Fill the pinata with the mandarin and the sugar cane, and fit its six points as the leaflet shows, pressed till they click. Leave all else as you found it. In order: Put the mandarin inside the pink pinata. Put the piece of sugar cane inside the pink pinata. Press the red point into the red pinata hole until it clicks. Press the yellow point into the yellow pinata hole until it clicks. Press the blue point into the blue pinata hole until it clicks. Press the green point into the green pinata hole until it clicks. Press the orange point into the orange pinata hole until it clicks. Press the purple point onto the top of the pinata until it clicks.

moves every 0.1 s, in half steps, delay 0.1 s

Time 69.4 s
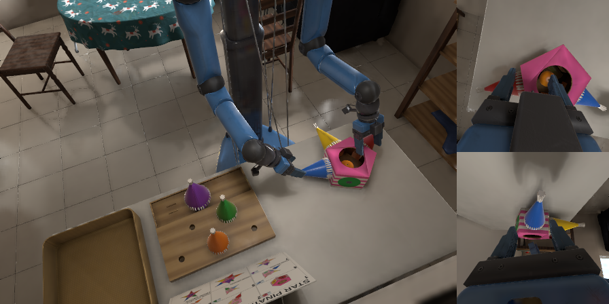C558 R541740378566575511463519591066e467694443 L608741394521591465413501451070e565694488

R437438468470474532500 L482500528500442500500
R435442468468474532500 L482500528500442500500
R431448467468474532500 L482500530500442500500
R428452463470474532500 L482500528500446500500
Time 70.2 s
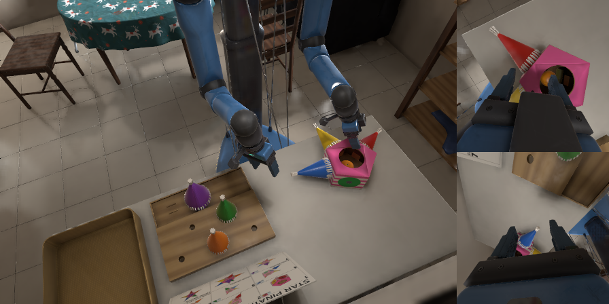C558 R510717363524596487422527556066e469694438 L600741405540591490476499403070e565694490

R408490455470474534500
R405504456470474534500 L498500499500498500500
R405518456470474532500
R415532459473476529500 L500498500
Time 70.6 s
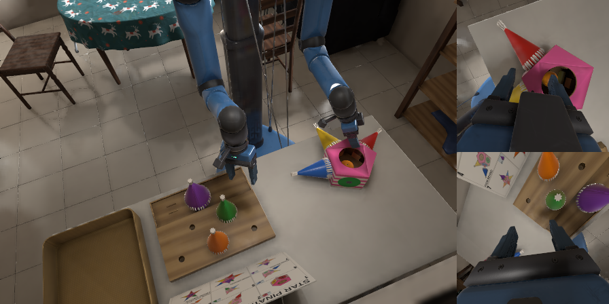C558 R488715352503594466406515532066e466694443 L599742407541591493484500401070e565694489

R429540466477480526500
R449540477480484521500
R469534485487490515500
R485524493493494508500
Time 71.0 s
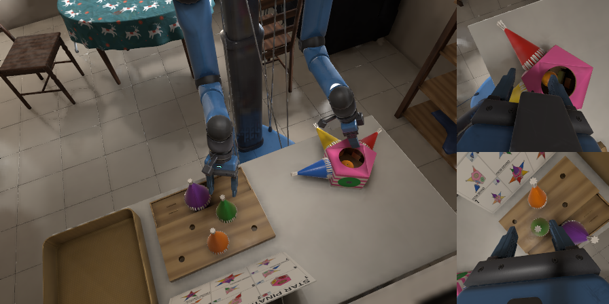C558 R475722346494588452402503518066e465694449 L600741407541591493484500401070e565694490

hold
hold
R500500500
hold
R500514500 L500512500
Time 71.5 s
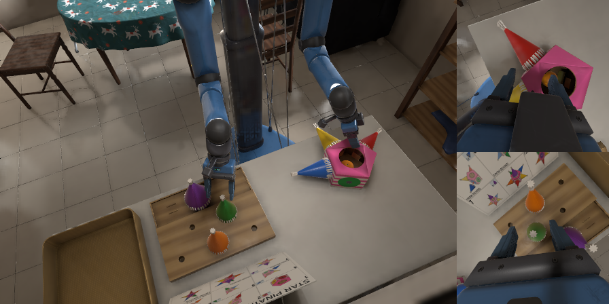C558 R473725345492586449401500516066e464694451 L600741407541591493484500401070e565694490

R503540499497500501500 L501532498499502502500
R504562499 L501542498
R504576499 L500544500
R503574499500498500500 L500538500500502500500
